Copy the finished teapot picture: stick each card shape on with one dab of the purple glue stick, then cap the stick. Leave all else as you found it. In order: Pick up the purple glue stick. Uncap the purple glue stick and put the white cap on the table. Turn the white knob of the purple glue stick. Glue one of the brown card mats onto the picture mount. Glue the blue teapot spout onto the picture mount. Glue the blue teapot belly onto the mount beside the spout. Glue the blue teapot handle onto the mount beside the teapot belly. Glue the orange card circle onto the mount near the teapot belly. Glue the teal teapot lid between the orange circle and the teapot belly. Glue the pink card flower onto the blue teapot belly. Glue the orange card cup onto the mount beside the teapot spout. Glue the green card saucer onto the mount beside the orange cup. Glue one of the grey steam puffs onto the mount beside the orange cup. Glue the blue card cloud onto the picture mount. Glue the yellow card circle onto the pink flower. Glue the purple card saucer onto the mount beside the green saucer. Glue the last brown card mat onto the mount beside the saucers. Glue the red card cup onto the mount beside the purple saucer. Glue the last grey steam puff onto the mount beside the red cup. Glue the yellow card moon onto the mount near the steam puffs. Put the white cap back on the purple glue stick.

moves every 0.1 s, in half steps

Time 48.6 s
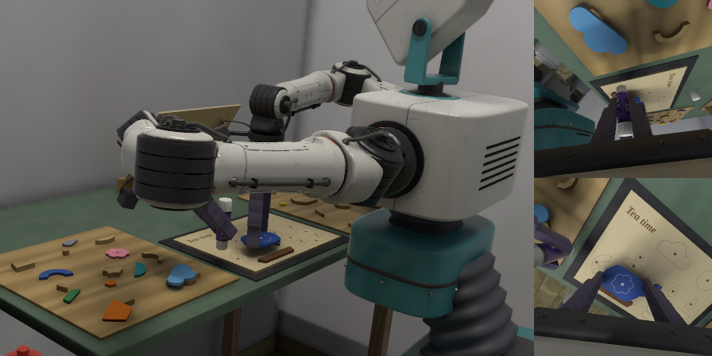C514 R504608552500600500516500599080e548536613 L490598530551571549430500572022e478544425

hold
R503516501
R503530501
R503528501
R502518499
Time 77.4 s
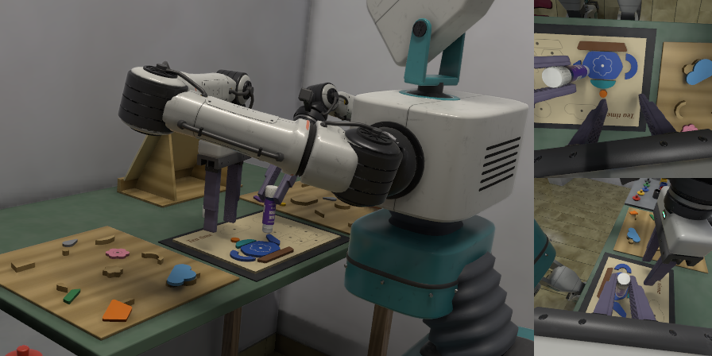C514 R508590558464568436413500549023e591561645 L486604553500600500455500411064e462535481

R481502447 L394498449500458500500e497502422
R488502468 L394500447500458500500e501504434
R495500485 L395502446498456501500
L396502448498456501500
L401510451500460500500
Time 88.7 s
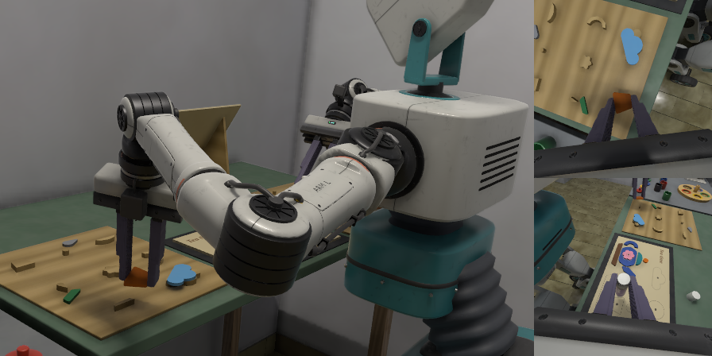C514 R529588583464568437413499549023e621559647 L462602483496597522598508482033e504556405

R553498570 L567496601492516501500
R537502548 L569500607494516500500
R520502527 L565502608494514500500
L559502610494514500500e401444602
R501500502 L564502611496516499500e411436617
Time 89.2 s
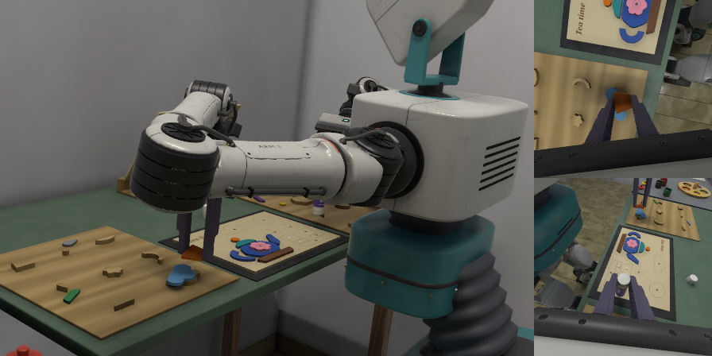C514 R536589592464569437413500549023e634557644 L480602513497599514594507467033e478544425

L572502606496516499500
L577502602494514500500
L572500606494514500500
L569502609495516498500
L569502609495516498500e493472658
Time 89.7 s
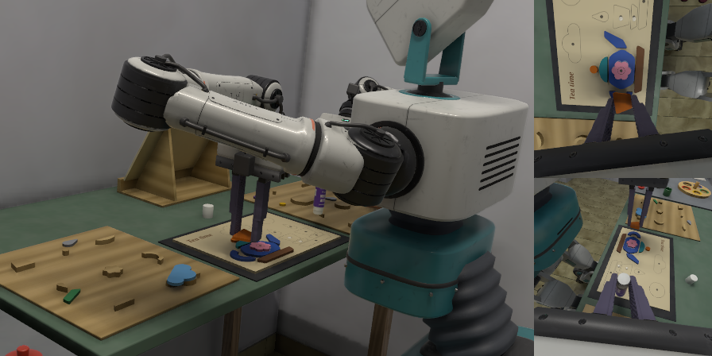C514 R536589593464569437413500549023e633557644 L501603541499600507588504453033e463530468

R500500500 L569502609496514499500e513472655
L567500610496514499500
L564504607495514498500
L560512602496514499500
L549520582497512499500
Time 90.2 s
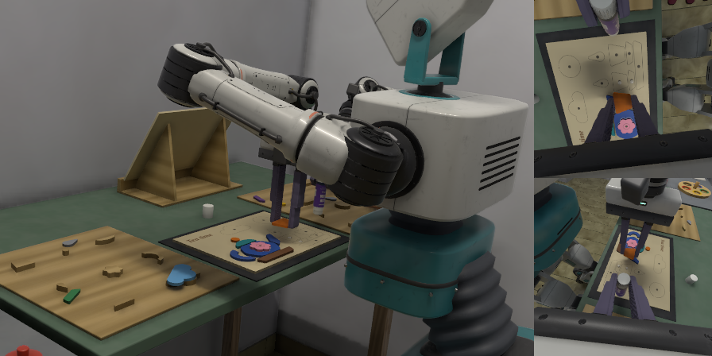C514 R536589593464569437413500549023e633557644 L519605569499600500581501442033e472527508

L532524552499508498500
L514522527
L502510512502502499500
hold
hold
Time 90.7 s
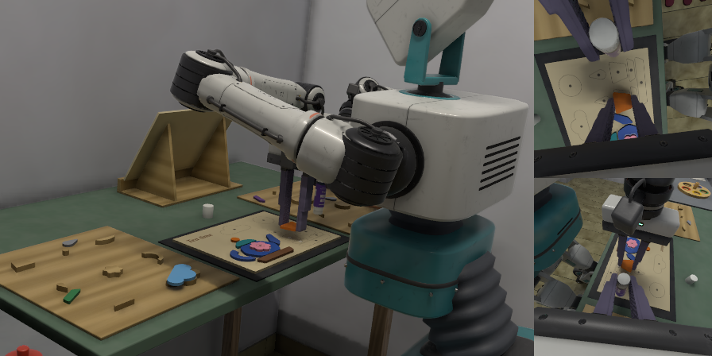C514 R536589593464568437413500549023e634557644 L522608574500600500579500439033e476530516

L498500501
hold
L498502501
L500516500
L500528500
L500526500
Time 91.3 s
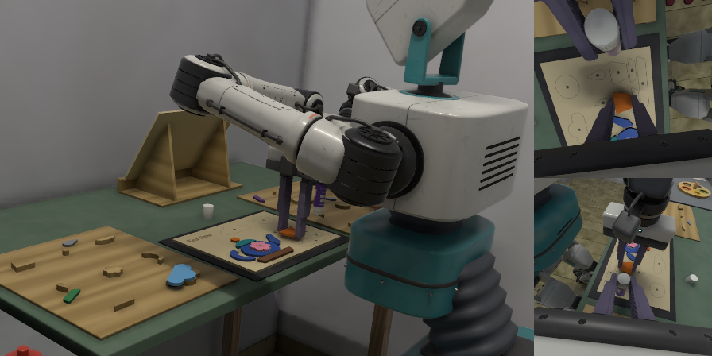C514 R536589593464569437413500549023e634557644 L522612574500600500579500439033e475532517

L500518500
L500510500
hold
hold
L500502500500500500526
L500500500
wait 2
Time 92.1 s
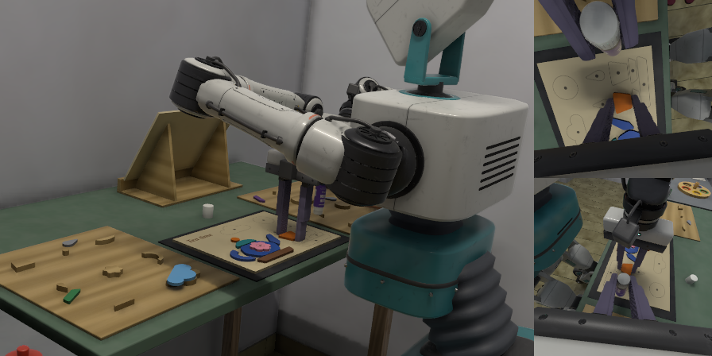C514 R536589593464569437413500549023e634557644 L522614575500600500579500439047e475533517

L500496500
L500492500
L500482500
L496472495
L477460477500508500500
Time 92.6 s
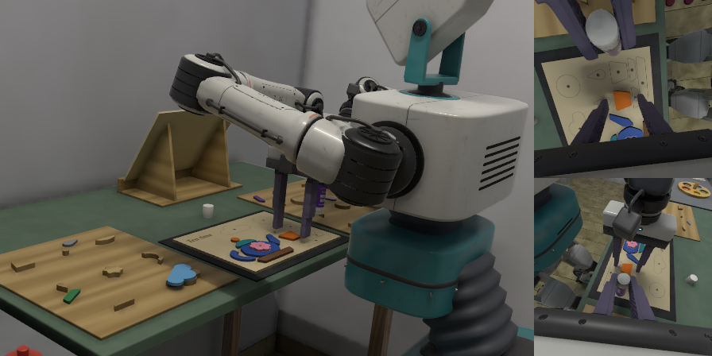C514 R536589593464568437413500549023e634557644 L522610574500600500579500439059e475531516

L456454454500518500500
L438468433500524500500e463484416
L425488423500526500500
L421498416498526501500
L421502416498526501500
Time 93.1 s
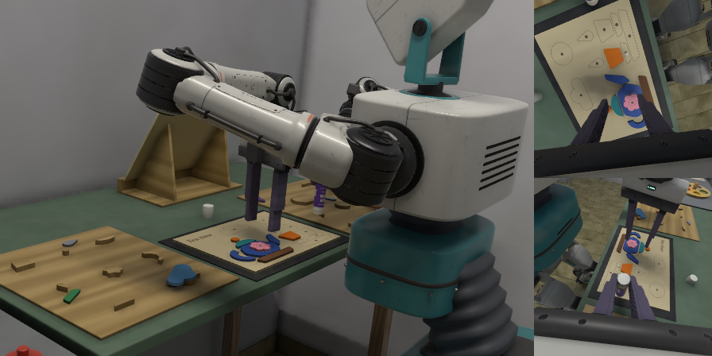C514 R536589593464568437413500549023e634557644 L506603558500600501566501425059e465529492

L421502416498526501500
L419500417498524501500
L419500417498524501500e502514389
L419500417498526501500
L419500419498526501500
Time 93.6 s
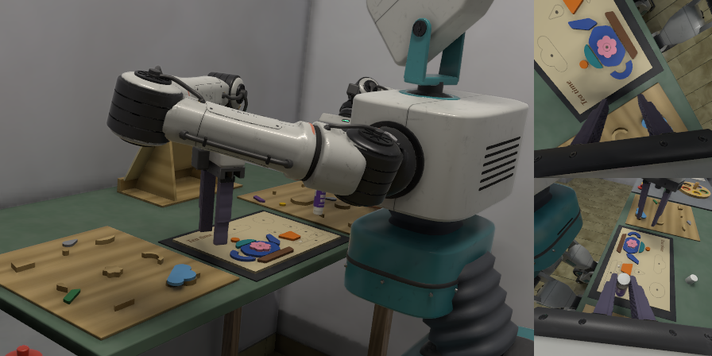C514 R536589593464568437413500549023e634557644 L481603533500600501544501410059e463535459

L419500419498526501500
L419500417498526501500
L419502417499526503500
L419502417499526503500
L419500419498528501500e532514442
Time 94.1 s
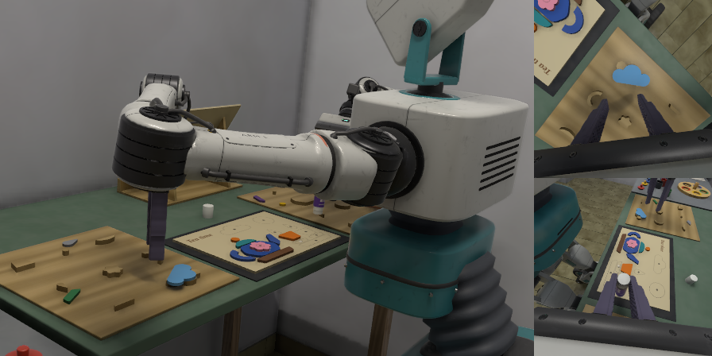C514 R536589593464568437413500549023e634557644 L459603510500600501520501402059e471542436

L419500417498528501500e531510450
L421502418499526503500e528510460
L425508421499524503500
L430516430498524501500
L450522450498518501500
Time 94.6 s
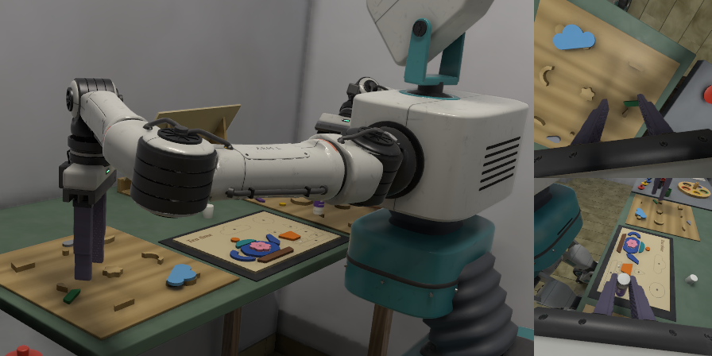C514 R536589593464568437413500549023e634557644 L437605488501600500496501400059e478546425

L473522472499510503500
L488514490
hold
hold
hold
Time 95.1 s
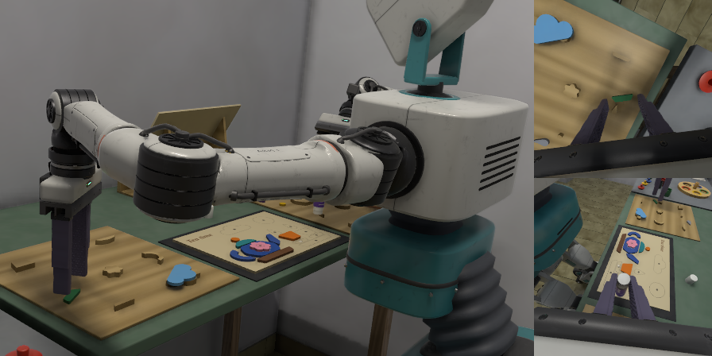C514 R536589593464569437413500549023e634557644 L433609484500600500492500400059e479546424

L501514502500502500500
L501528502
L503528501
L502518499
L500510500
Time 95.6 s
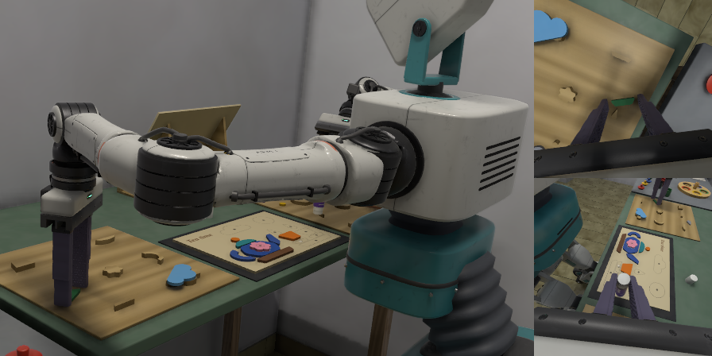C514 R536589593464569437413500549023e634557644 L434614484500600500491500400059e479547424

hold
hold
hold
L500500500500500500483
hold
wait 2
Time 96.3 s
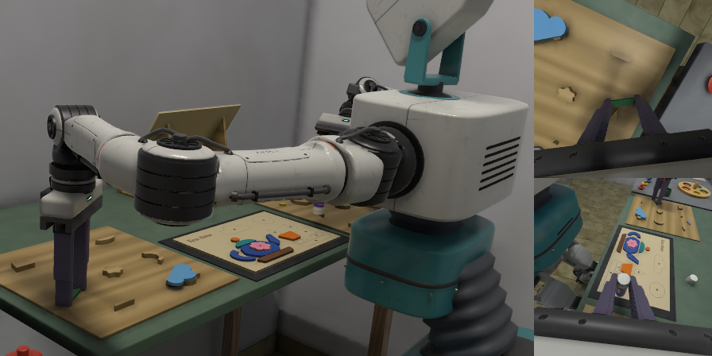C514 R536589593464569437413500549023e634557644 L434614484500600500491500400046e479547424

hold
L500500500500500500494
R501498504 L500492500
R507496508 L500480500
R512498515 L512464510500490500500
R514502521 L532446529500468500500
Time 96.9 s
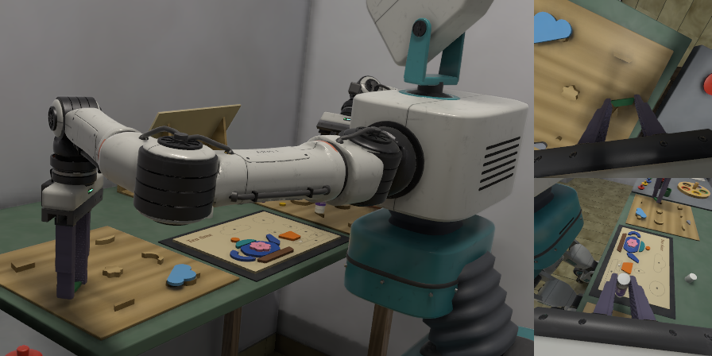C514 R537588594464568437413500549023e635556644 L435610485500600500494500400045e479547424

R512504517 L553450551500450500500
R507502508 L572474570499440498500
L583494576499434498500e479482529
L586500579501432497500e475480537
L587500581502432499500e471482544
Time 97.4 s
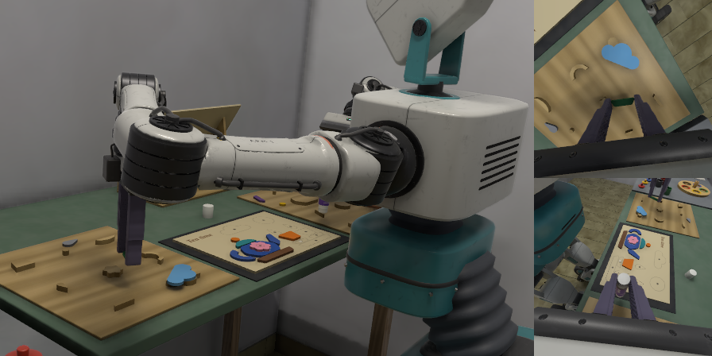C514 R539589597464569437413500549023e637556643 L454603503499600499549500413045e474543432

L587500581502432499500e468480558
L587500581501432497500e467476567
L586500579501432497500e468474577
L585502582502432499500e471472585
L585502582502432499500
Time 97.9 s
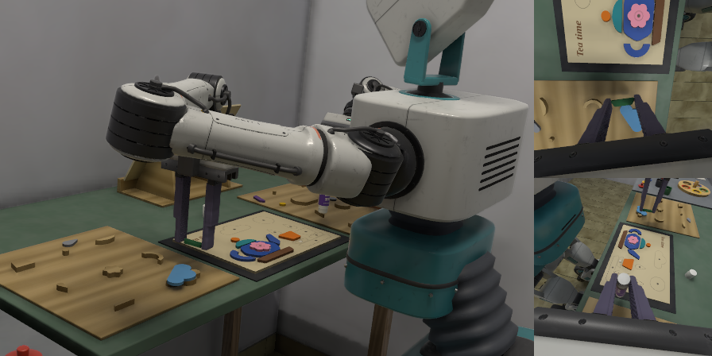C514 R539589596464569437413500549023e637556643 L479603526499600499591500459045e465536452

L587500581502432499500
L587500581502432499500
L585500582501432497500
L585500582501432497500e514468614
L585500582502432499500
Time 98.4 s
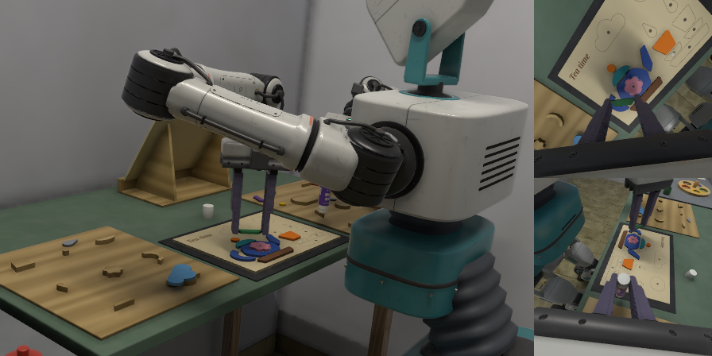C514 R539589597464569437413500549023e637556643 L503603548500600499597500523045e464528485

L584500580503432501500
L584506578502434499500
L579514576502436499500
L562520560502446499500
L537522538502464499500
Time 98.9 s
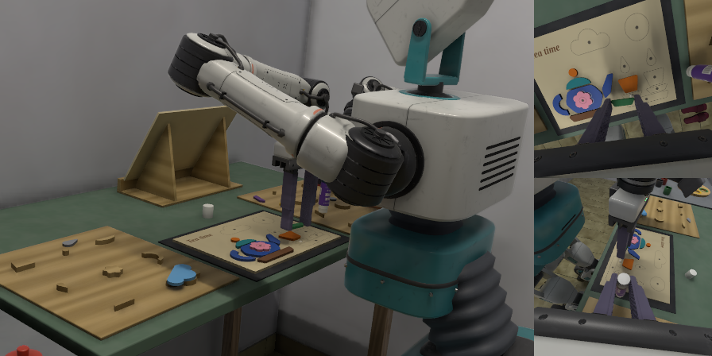C514 R539589597464569437413500549023e637556643 L525606568500600499568501573045e476523513

L518518519502480499500
L505508507502492499500
L501502502
hold
hold
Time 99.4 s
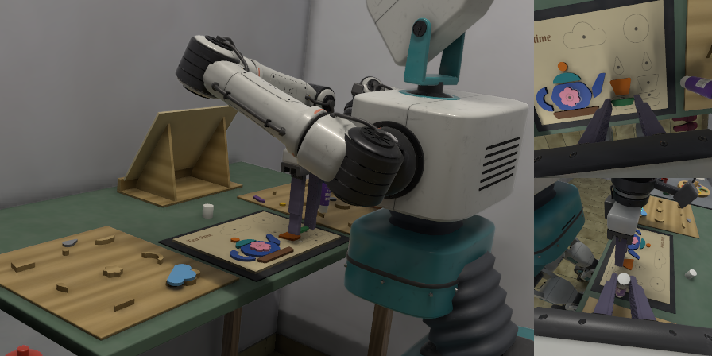C514 R539589597464569437413500549023e637556643 L527608570500600500561500579045e478524516

L501516497
L501530497
L502528499
L501518502
L500510500
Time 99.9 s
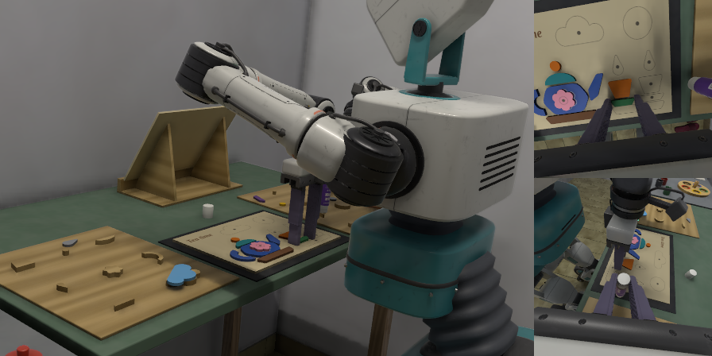C514 R539589597464569437413500549023e637556643 L528614570500600500561500579046e478527518

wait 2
L500502500500500500510
L500500500500500500507
hold
R497500499
R489500493 L499496498
R477502485 L497492499
R461502474 L498482501
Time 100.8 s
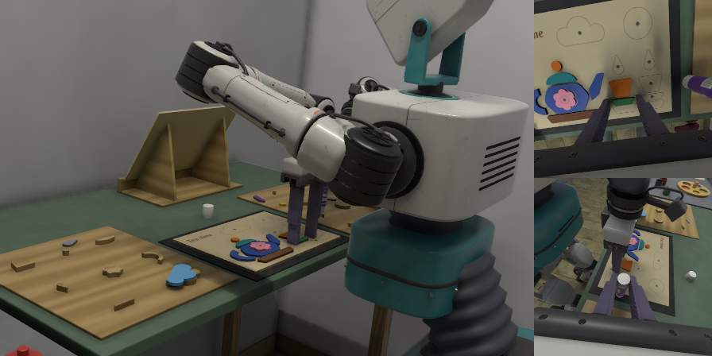C514 R537589595464568437413500549023e634557644 L527613570500600500561500579052e477526517

R444504463e435508515 L496472499
R438504457 L469460492500510500500
R435504455 L436454483500520500500
R435504455 L409468473500526500500
R441504460 L393488469500528500500
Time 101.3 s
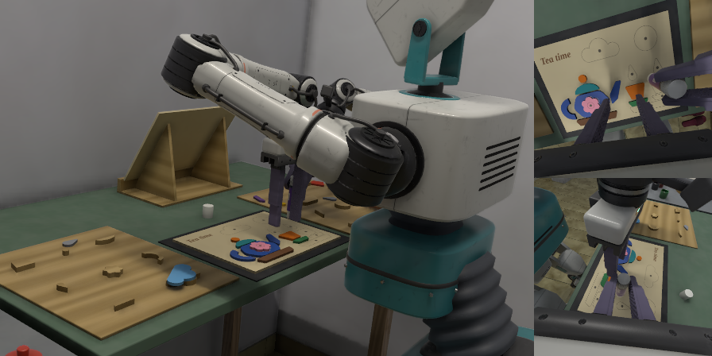C514 R520590583465569436413500549023e614560647 L515603567500600500571500571052e472524506

R456502471 L388498466500528500500
R474500482 L386500467500528500500e473514425
R488500491 L388500468499530503500
L388500468499530503500
L386502467500528500500
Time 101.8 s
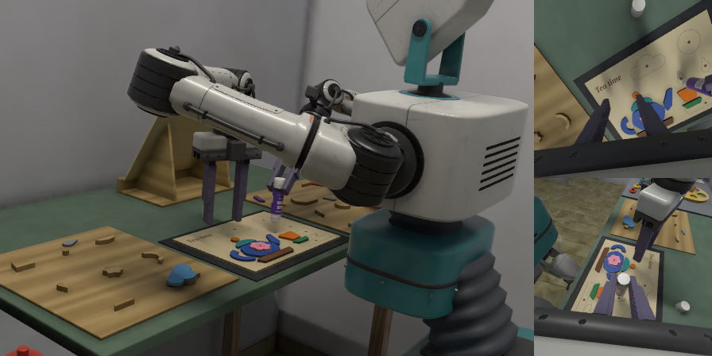C514 R513590579464568437413500549023e606561647 L483603558500600500587500549052e464529485

L386502467500528500500
L388500468501530502500
L388500468501530502500
L386500467499530503500
L387500469499530503500e498506490
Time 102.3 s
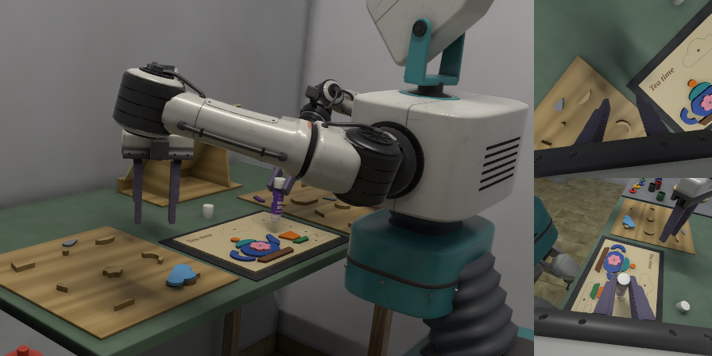C514 R513590579464568437413500549023e606561647 L451603549501600500597499523052e462535474

L388500468501530502500e499504496
L388502468501530502500
L391510469501528502500
L401516474501526502500
L432522482499520503500
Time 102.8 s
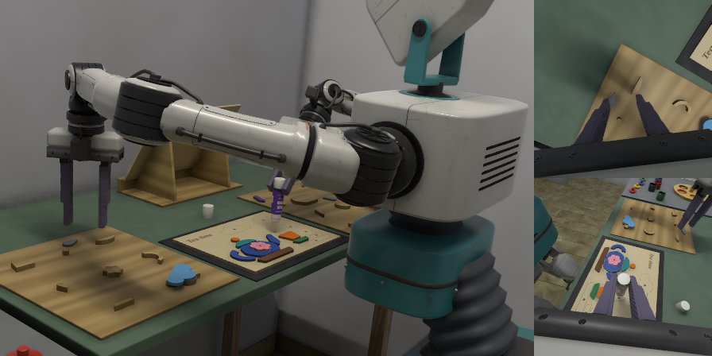C514 R513590579464568437413500549023e606561647 L421605540501600500600499496052e461538477

L463522492499512503500
L485514499
L496504499501502502500
L500500500
hold
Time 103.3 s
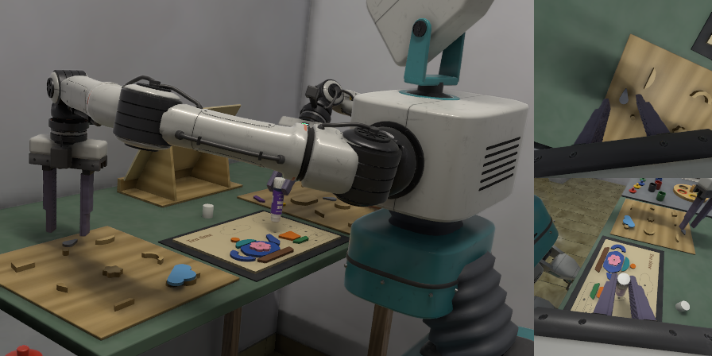C514 R513590579464568437413500549023e606561647 L416608539500600500600500491052e461540479

hold
hold
R500518500 L503514501
R501534502 L503528501
R501532502 L502530499
R500522500 L500520500501502502500
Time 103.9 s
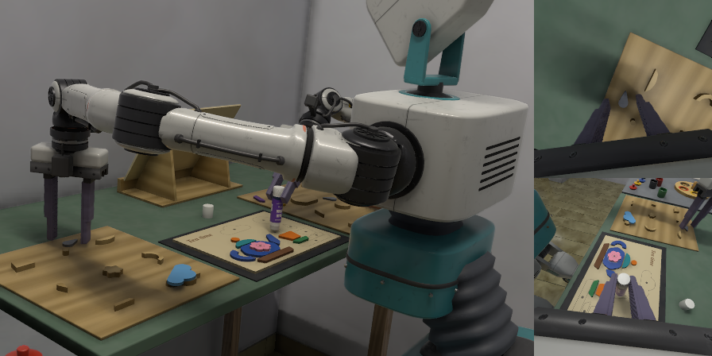C514 R513596579464568436413500549023e607563647 L417613539500600500600500491052e461542478

L500510500
R500504500 L500504500500500500500
hold
hold
L500500500500500500462
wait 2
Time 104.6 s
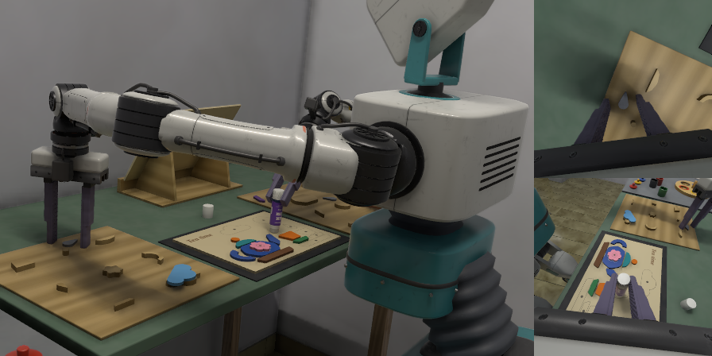C514 R513597579464568436413500549023e607564647 L417614539500600500600500490052e461542478

hold
hold
hold
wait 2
R500502500 L500498500500500500494
R500492500 L500486500
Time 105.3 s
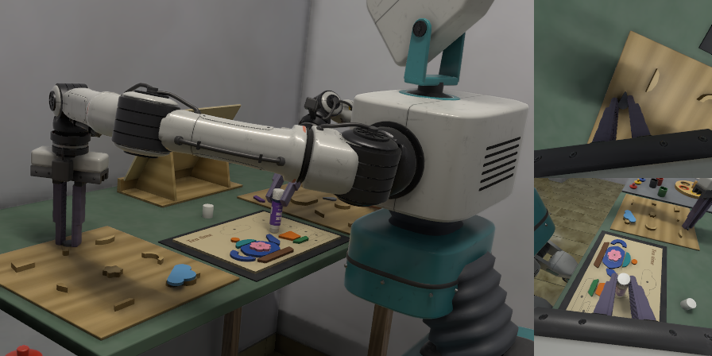C514 R513597579464568436413500549023e607564647 L417614539500600500600500490019e461542478

R503480503 L505472502500498500500
R516462520 L530454513500486500500
R532456542 L558444526500472500500
R548470561 L584460538499462498500
R557488575 L604486545499458498500
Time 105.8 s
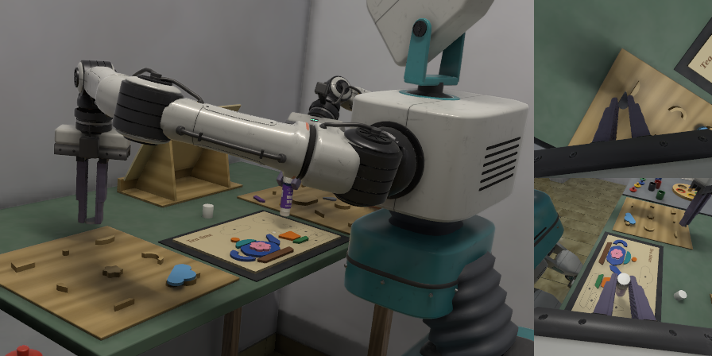C514 R519588588464569437413499549023e615560647 L428603544499600500600501509019e461537476

R558498579e575484494 L611498549499458498500e503480509
R554502574 L613500548499456498500
R541504553 L614500550501456497500
R525504534 L613502548501456497500
R510500516 L611500549499456498500
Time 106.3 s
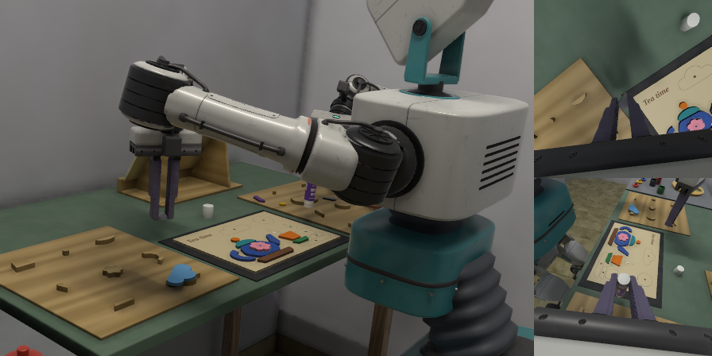C514 R532589604464568436413500549023e630557645 L460603557500600500588500548019e463532482

L611500549500456500500
R500500500 L612502551500454500500e517478560
L613502548501454497500
R500500500 L613500548501456497500
L609502550500456500500
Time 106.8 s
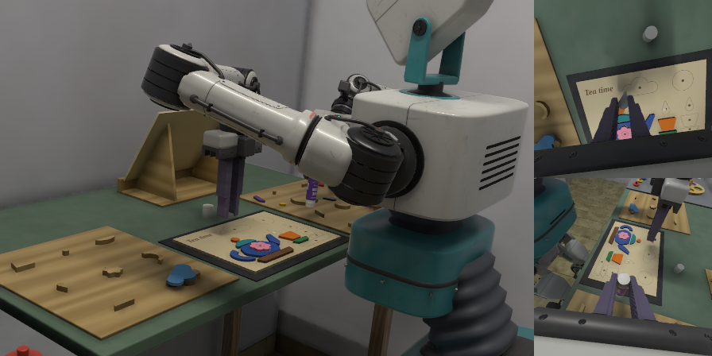C514 R533589605464569437413500549023e630557645 L491603571500600500560500580019e468527500

L606510547500458500500
L597516544502462499500
L568520529501470497500
L538522516501482497500
L513516508502492499500
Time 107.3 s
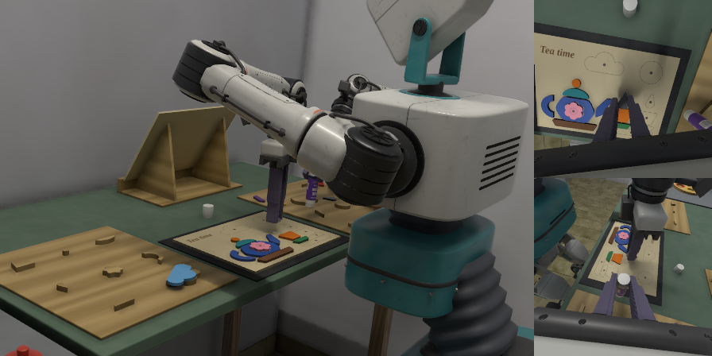C514 R533589605464569437413500549023e630557645 L513608580500600500533500594019e477526516

hold
hold
L499500498
L499502498
L500514500500498500500
L500528500
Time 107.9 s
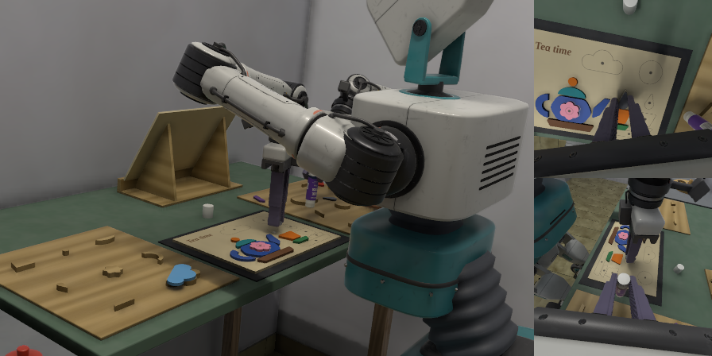C514 R533589605464569437413500549023e630557645 L514610580500600500531500595019e477527517

L499528498
L500518500
L500508500
hold
hold
L500502500498500501510
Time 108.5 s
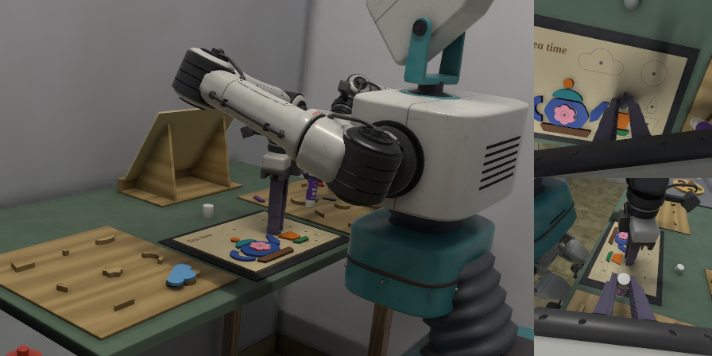C514 R533589605464569437413500549023e630557645 L514614580500600500531500595019e476529517

L500500500498500501507
hold
hold
L500496500
L500490500
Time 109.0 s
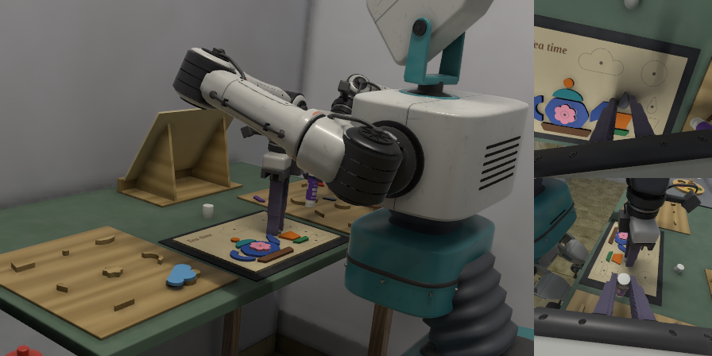C514 R532589605464569437413500549023e630557645 L514614580500600499531501595026e477529518

L500474500
L500462500
L500472500
hold
L500500500
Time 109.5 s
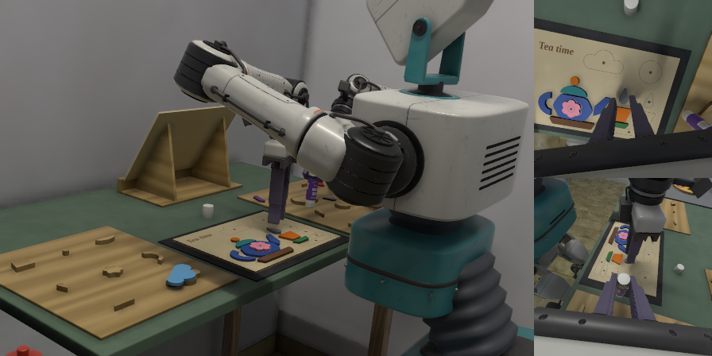C514 R532589605464569437413500549023e630557645 L514607580500600500531501595026e477526517

hold
R497500499 L499500498500500500540
R488500491 L493496486500498500540
R472500482 L482492468500496500540
R450502469 L466488440500494500540e471484438
R433504456 L453486417500494500540e464482411
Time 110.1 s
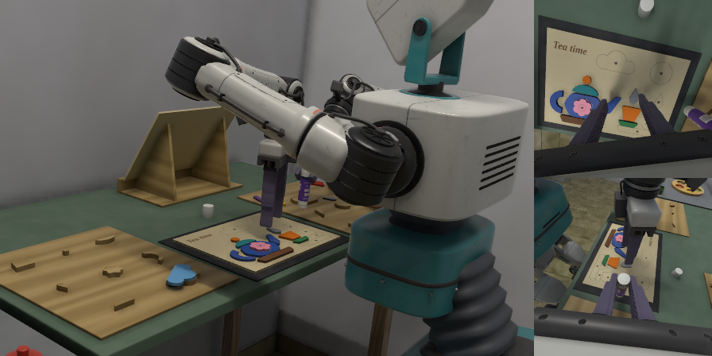C514 R528589602464568437413500549023e624559646 L511606575500600500529500596062e473524509

R423504447 L446490405499492498529e463490397
R419502446 L445494401499490498500
R419502446 L446496398498492501500
R419504446e414500491 L444498399498492501500
R422502449e416496486 L445498401498490501500
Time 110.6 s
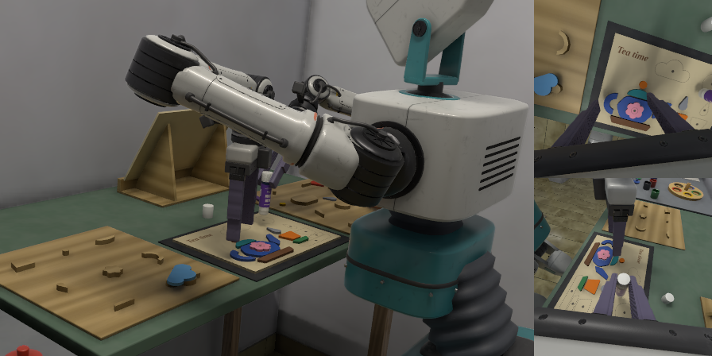C514 R504590586465568436413500549023e599561646 L494604546500600501521499598095e465524477

R430502453e426498482 L444498399497490499500
R447502464 L444498399498492501500
R467502480 L444500399498492501500
R487500492 L446504405498492501500
L452510413498492501500
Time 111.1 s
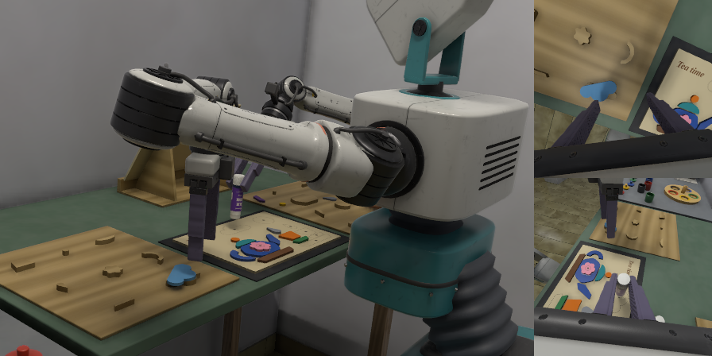C514 R491590578464569436413500549023e585561643 L480604521500600501513499599095e469533443

R500500500 L464516436498494501500
L478516463
L490510484496498501500
hold
hold
